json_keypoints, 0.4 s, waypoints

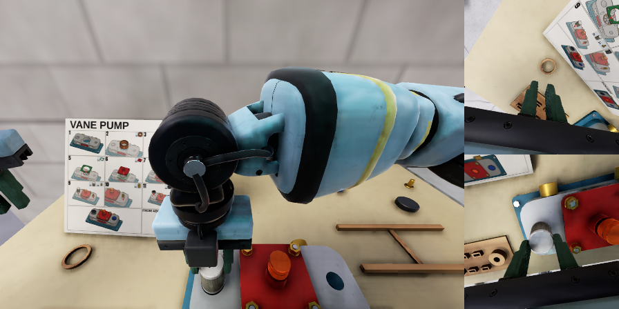R 371 32 129, -2 0 -100, 1 -100 0, 39. L 441 386 185, 1 0 -100, 50 -87 0, 14. Base. Camera 236 0 406, 86 0 -51, 0 -100 0
{"right": {"points": [373.9, 32.6, 249.1, 371.2, 61.5, 129.1, 371.8, 3.0, 129.2]}, "left": {"points": [440.6, 385.9, 305.5, 449.8, 371.4, 185.5, 432.9, 400.7, 185.4]}, "base": [0.0, 0.0, 0.000]}

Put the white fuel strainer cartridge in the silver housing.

{"right": {"points": [374.3, 32.4, 244.6, 371.9, 56.4, 124.5, 372.3, 7.9, 124.6]}, "left": {"points": [440.3, 385.8, 305.6, 449.5, 371.3, 185.6, 432.7, 400.7, 185.6]}, "base": [0.2, 0.2, 0.000]}
